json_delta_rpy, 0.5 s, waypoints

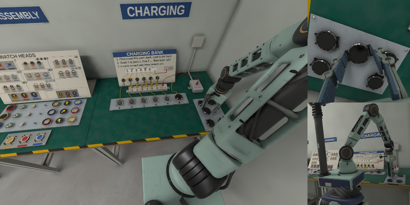R 358 -262 49, 1 -1 -100, 83 56 0, 56. Base. Camera -6 127 651, 60 -7 -79, -11 -99 0

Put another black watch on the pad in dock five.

{"arm": {"position": {"x": 15.9, "y": 101.4, "z": 19.6}, "rotation": {"roll": 0.8, "pitch": 0.2, "yaw": -38.5}, "grip": 0.34}, "base": {"forward": -0.1, "left": 0.1, "turn_left": 0.0}}
